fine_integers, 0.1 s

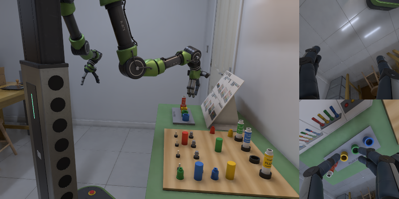R 573 -336 154, -1 0 -100, -98 -18 1, 41, tips 0 -29 145, 12 29 147, -12 29 147. L 442 593 98, 0 0 -100, -100 0 0, 126, tips 0 75 145, 12 -74 147, -12 -74 147. Base. Camera -451 -983 433, 69 68 -26, 70 -71 2
57262,-33647,15404,24029,-20125,-93,4063,0,-2920,14531,1151,2857,14699,-1152,2850,14677,44215,59305,9812,22196,-22194,0,12610,0,7519,14542,1151,-7410,14652,-1152,-7410,14652,0,0,0

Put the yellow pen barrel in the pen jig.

53455,-39686,15247,22686,-21501,-55,4076,0,-2926,14526,1151,2907,14692,-1151,2861,14671,44244,59339,9791,22206,-22205,-5,12610,0,7519,14542,1152,-7410,14652,-1152,-7410,14652,-3,9,4
